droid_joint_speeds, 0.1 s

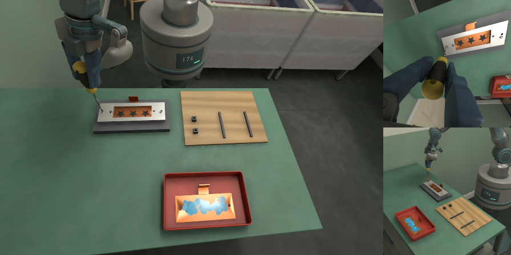R joints 50 22 105 -6 42 7, 377 -441 188, 7 -19 -98, 81 59 -6, 31. Torso joints 144. Base. Camera 818 -426 604, -41 33 -85, 47 88 11

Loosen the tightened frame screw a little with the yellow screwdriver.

[-0.14, 0.26, -0.42, -0.46, 0.52, 2.54, 1.00, 0.000, 0.000, 0.000, 0.00]
